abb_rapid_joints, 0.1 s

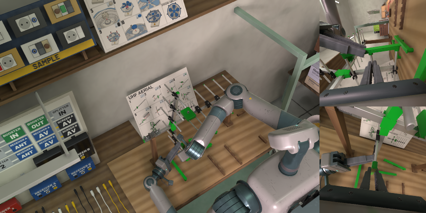R joints 90 -8 -102 104 62 -100 -70, 528 132 171, 52 -15 -84, 0 -98 18, 14. L joints 8 16 1 93 112 -68 -168, 590 131 145, 35 -92 17, 1 -18 -98, 7. Torso joints 752. Base. Camera -243 660 1666, 57 -30 -77, -53 -85 -6
T_ROB_R: MoveAbsJ [89.7,-8.1,-101.8,104.5,61.5,-99.6,-69.7], vmax, fine, tool0;
T_ROB_R: g_MoveTo 13.8;
T_ROB_L: MoveAbsJ [8.4,16.1,1.0,93.3,112.0,-68.1,-168.0], vmax, fine, tool0;
T_ROB_L: g_MoveTo 6.6;
Set_torso [752.4];
Set_base [0.0,0.0,0.0];

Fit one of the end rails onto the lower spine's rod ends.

T_ROB_R: MoveAbsJ [89.8,-7.8,-101.8,103.7,61.4,-99.0,-70.7], vmax, fine, tool0;
T_ROB_R: g_MoveTo 0.0;
T_ROB_L: MoveAbsJ [8.2,16.2,0.9,93.2,111.8,-68.1,-168.0], vmax, fine, tool0;
T_ROB_L: g_MoveTo 0.0;
